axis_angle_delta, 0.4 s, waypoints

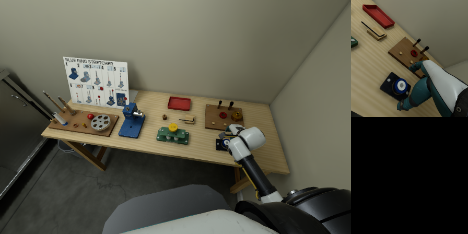R 369 -368 875, 0 -1 -100, 96 -29 0, 96, tips 15 -9 123, 23 102 125, 7 104 125, -10 40 66, -21 39 59. Base. Camera 63 -19 1543, 60 -12 -79, -20 -98 0

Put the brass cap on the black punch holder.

position: 4.8 -4.0 2.6; rotation: 0.09 -0.09 0.99 1.6; gripper: 7.7; thumb: 0.0 1.0 0.1; index: 0.1 -0.9 0.1; middle: -0.1 -0.9 0.0; ring: 0.0 0.0 -0.1; little: 0.0 0.0 0.0
base: 0.0 0.0 0.0
